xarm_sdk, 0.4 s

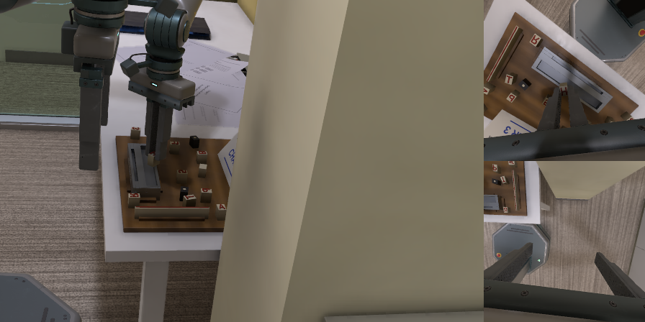R 334 -403 273, 0 0 -100, 0 -100 0, 128. L 427 -47 76, 0 0 -100, -77 63 0, 14. Camera 404 -1240 686, 15 88 -45, 99 -10 13
right.set_servo_cartesian([333.5, -402.9, 272.6, -179.9, 0.2, 0.0])
right.set_gripper_position(850)
left.set_servo_cartesian([426.7, -46.5, 75.7, 179.9, -0.1, -129.3])
left.set_gripper_position(94)

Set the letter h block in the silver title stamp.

right.set_servo_cartesian([333.7, -402.7, 272.6, -179.9, 0.2, 0.1])
left.set_servo_cartesian([422.8, -76.9, 75.5, 180.0, 0.2, -166.8])
left.set_gripper_position(66)
